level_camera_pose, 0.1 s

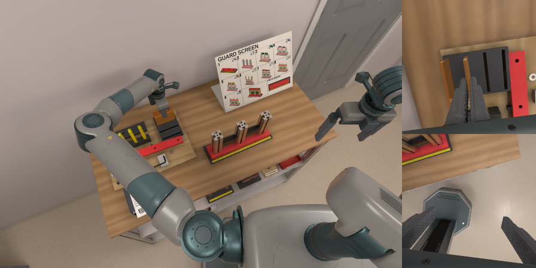R 434 706 353, 0 100 0, 100 0 -1, 128. L -208 989 628, 0 100 0, 40 0 -91, 5. Base. Camera 1084, -3 89 46, 100 3 0
R608676338500600500600500499128 L448747407500600500540500409005 B500500500

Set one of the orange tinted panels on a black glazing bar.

R609676338 L452735405500600500540500409000
